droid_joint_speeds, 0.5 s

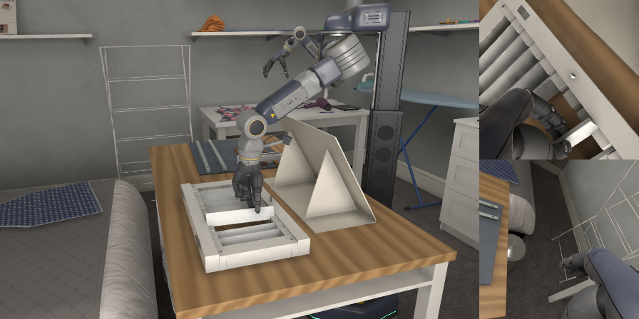R joints 84 64 -49 116 68 -100 12, 398 -380 328, 0 0 -100, 100 0 0, 96, tips 15 -12 123, 21 106 124, 4 106 125, -13 107 122, -28 104 102. L joints 95 86 -123 63 108 -58 -96, 250 643 57, -25 47 -85, -45 72 53, 2, tips 15 -37 124, 23 -54 125, 7 -54 125, -10 -43 56, -22 -42 51. Torso joints 639. Base. Camera 32 1495 490, 28 -91 -31, -96 -29 -2

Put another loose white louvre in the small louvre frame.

[0.00, 0.00, 0.00, 0.00, 0.00, 0.00, 0.00, 0.00, 0.000, 0.000, 0.000, 0.000, 0.000, 0.000, 0.000, 0.000, 0.000, 0.000, 0.000, 0.000, 0.000, 0.000, 0.000, 0.00, -0.01, 0.00, -0.02, 0.00, -0.01, -0.01, 1.00, 0.000, 0.000, 0.000, 0.000, 0.000, 0.000, 0.000, 0.000, 0.000, 0.000, 0.000, 0.000, 0.000, 0.000, 0.000, 0.000, 0.000, 0.000, 0.000]
